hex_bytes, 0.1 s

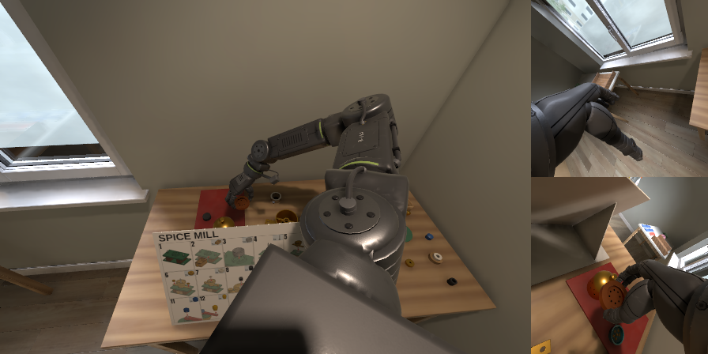R -81 573 441, -1 100 0, -90 0 -44, 47, tips 13 10 105, 20 70 106, 5 70 105, -8 36 47, -18 35 42. L -468 197 -60, 0 100 0, 85 0 -52, 81, tips 13 10 103, 18 -89 104, 3 -90 105, -11 -90 102, -24 -88 86. Base. Head -59 46. Camera 1585, 0 72 70, 100 0 0

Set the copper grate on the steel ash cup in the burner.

8006D58027FE7FD8E7985800800800800800800800800800800800800800800800800800800800800800000800800800800800800800800800800800800800800800800800800800800
